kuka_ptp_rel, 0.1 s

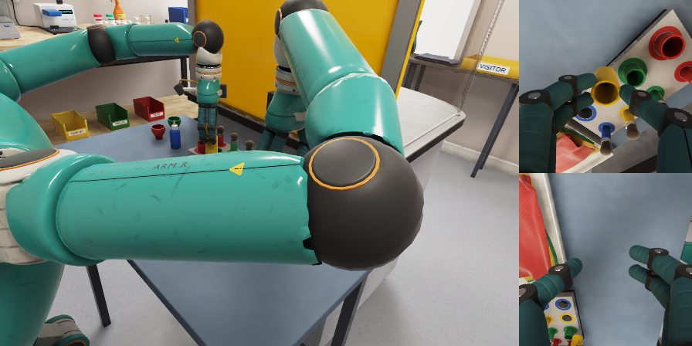R joints 120 96 -62 115 114 -105 -127, 424 -308 190, -1 0 -100, -100 2 1, 49, tips 0 -34 145, 12 33 147, -12 33 147. L joints 124 43 -70 86 -81 97 111, 533 19 118, 0 -3 -100, 77 64 -2, 24, tips 0 23 145, 12 -17 146, -12 -19 147. Torso joints 346. Base. Camera 36 -594 470, 65 57 -50, 69 -72 7

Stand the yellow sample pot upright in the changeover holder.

R: GRIP(49.9)
L: PTP_REL {A1 0.15, A2 -2.32, A3 -0.50, A4 -3.51, A5 -0.59, A6 -0.26, A7 -1.31}
L: GRIP(9.3)
